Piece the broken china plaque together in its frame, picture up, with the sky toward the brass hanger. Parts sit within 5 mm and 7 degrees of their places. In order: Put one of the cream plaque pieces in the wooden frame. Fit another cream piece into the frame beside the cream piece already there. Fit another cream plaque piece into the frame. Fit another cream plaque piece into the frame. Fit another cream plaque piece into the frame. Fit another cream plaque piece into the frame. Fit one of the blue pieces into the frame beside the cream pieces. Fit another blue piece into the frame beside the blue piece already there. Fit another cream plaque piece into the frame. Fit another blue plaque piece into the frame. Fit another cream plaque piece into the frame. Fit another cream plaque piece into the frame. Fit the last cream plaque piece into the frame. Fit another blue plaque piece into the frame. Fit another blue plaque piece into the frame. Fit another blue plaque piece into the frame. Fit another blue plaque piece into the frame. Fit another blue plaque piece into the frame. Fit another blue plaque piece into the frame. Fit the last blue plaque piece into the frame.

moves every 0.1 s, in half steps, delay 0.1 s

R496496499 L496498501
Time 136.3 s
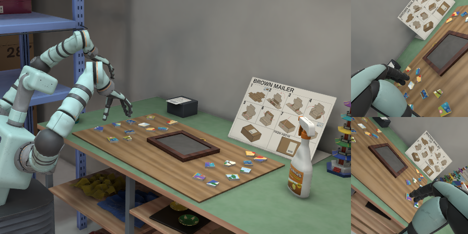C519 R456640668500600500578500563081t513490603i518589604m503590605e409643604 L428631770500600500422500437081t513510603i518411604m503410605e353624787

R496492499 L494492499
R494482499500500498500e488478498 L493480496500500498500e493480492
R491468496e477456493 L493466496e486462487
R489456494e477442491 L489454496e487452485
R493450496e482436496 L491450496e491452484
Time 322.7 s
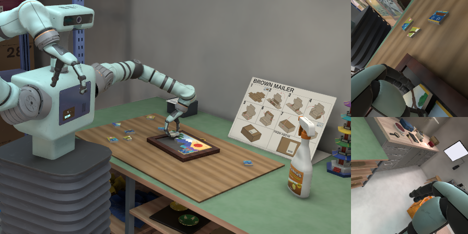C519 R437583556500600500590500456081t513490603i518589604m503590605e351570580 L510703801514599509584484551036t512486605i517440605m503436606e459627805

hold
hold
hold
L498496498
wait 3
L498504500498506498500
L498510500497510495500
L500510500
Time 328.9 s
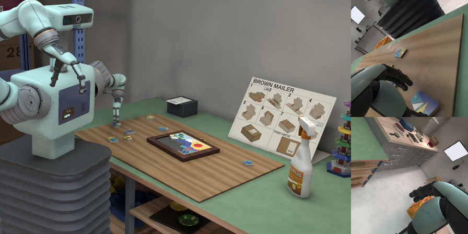C519 R437583556500600500590499456081t513490603i518589604m503590605e350569580 L434705845500600500488500599055t513494605i518427605m503427605e407641806

L500496498
hold
hold
L502496498
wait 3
L503510497500498500500
L505524497
L504526499
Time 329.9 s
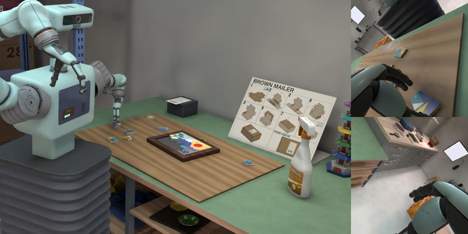C519 R437583556500600500590499456081t513490603i518589604m503590605e350569580 L435706845500600500488500599055t513494605i518427605m503427605e408641806

L502520498t500499499i500503500m500503500
L500512500t500493499i500509500m500508500
L500504500t500498500i500504500m500505500
Lt500495500i500503500m500502500
Lt500491500i500505500m500502500
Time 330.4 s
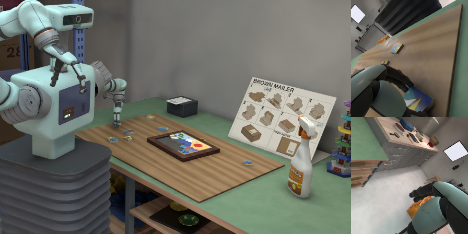C519 R437583556500600500590499456081t513490603i518589604m503590605e350569580 L435711845500600499488501599046t513491604i518433605m503432605e411645806

Lt501488499i500507499m500503499
hold
L500496498t501489499i500508499m500505499
L502486498
L503474497502502500500
L508474490500508500500
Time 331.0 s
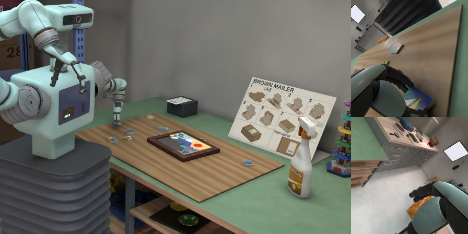C519 R437583556500600500590499456081t513490603i518589604m503590605e350569580 L435709845500600500488500599043t513489605i518434605m503433605e409643806

L518478483500516500500
L530480476500524500500
L537482469500532500500
L540484466500536500500
L542486466498536500500
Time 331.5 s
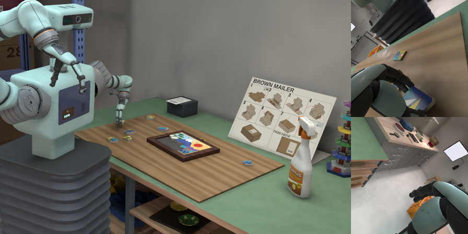C519 R437583556500600500590499456081t513490603i518589604m503590605e350569580 L442705839500600501510499600043t513489605i518434605m503433605e408640806

L542488464498536500500
L542488464500536500500
L542490464500536500500
L542490464498538500500
L542490466498538500500
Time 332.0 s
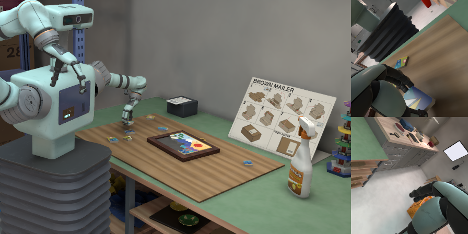C519 R437583556500600500590499456081t513490603i518589604m503590605e350569580 L452702831500600500540500591043t513489605i518434605m503433605e411639808

L542492466500536500500
L542492464500536500500
L542492464500536500500e530506502
L542494464500536500500e534504503
L542494466500538500500e540488506
